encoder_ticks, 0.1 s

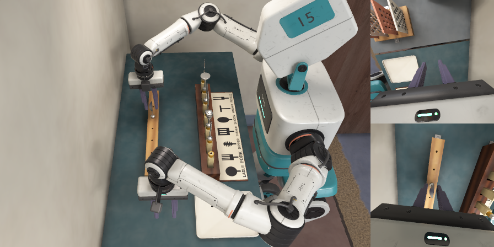R joints 115 24 -120 71 -59 84 -51, 544 -178 99, -6 0 -100, -100 0 6, 30. L joints 126 53 -113 88 -69 97 -59, 480 339 179, 0 0 -100, 100 0 0, 40. Torso joints 256. Base. Camera 438 804 1106, -2 -66 -75, -100 3 0
3361,2320,682,2858,1371,2998,1463,30,3483,2653,759,3045,1258,3154,1379,40,256,0,0,2048

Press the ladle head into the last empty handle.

3340,2318,656,2872,1367,2953,1466,30,3483,2654,759,3046,1258,3154,1378,40,256,0,0,2048
